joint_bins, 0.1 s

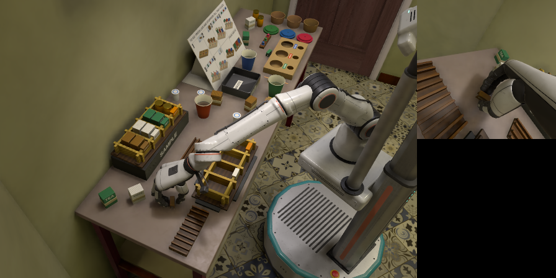R joints -72 44 72 -33 36 26, 336 746 26, 0 0 -100, 62 79 0, 27, tips 21 42 177, 34 90 178, 9 91 178, -14 57 94, -30 56 84. Torso joints 461. Base. Camera -297 1119 1188, 50 -44 -75, -64 -77 1

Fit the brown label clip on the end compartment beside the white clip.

128 128 128 128 128 128 30 128 128 128 128 128 128 128 128 128 128 128 128 128 128 128 128 128 128 128
